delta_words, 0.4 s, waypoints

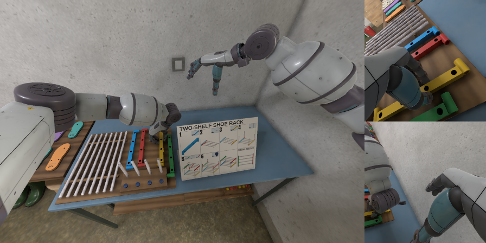R 92 267 533, -22 96 18, -76 -28 58, 119, tips 21 -14 152, 30 130 154, 6 130 155. L -142 657 519, 13 99 2, 98 -13 12, 18, tips 22 -39 153, 30 -77 155, 5 -77 155. Base. Head -7 43. Camera 689, 0 69 73, 100 0 0

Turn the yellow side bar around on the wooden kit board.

Rt500500500i500500500m500500500 L up 4 close 15t501487496i499508498m501506498 B500500500
